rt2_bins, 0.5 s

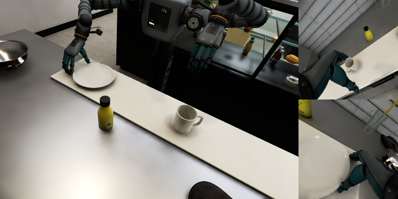R 488 -219 36, 0 14 -99, 100 -5 -1, 96, tips 15 -12 123, 21 106 124, 4 106 125, -13 107 122, -28 104 102. L 403 298 259, 0 0 -100, -100 0 0, 96, tips 15 12 123, 21 -106 124, 4 -106 125, -13 -107 122, -28 -104 102. Camera 1007 371 575, -68 -25 -69, -47 87 15

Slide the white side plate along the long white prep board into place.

0 129 193 128 128 128 128 0 128 128 128 128 128 128 128 128 128 128 128 128 128 128 128 128 129 128 128 128 128 0 128 128 128 128 128 128 128 128 128 128 128 128 128 128 128
